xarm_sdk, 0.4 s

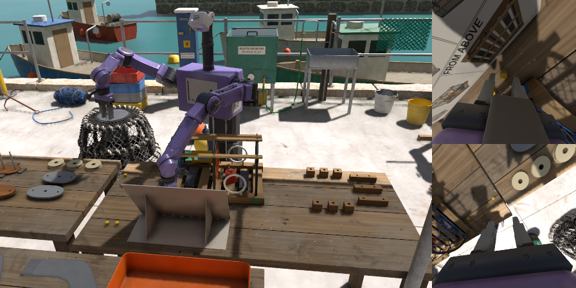R 490 -350 349, -1 0 -100, 0 -100 0, 38. L 610 114 46, 0 0 -100, -58 -81 0, 38. Base. Camera 1629 979 1033, -76 -46 -46, -50 86 -2
right.set_servo_cartesian([489.6, -349.7, 348.5, 179.8, 0.3, -0.1])
right.set_gripper_position(343)
left.set_servo_cartesian([609.8, 114.1, 45.5, 179.9, 0.0, -35.7])
left.set_gripper_position(343)
base.move(0.0, 0.0, 0.0)

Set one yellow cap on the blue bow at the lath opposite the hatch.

right.set_servo_cartesian([490.0, -349.2, 348.5, 179.8, 0.3, 0.0])
left.set_servo_cartesian([610.0, 114.2, 17.9, 180.0, -0.1, -35.6])
base.move(0.1, 0.0, 0.0)
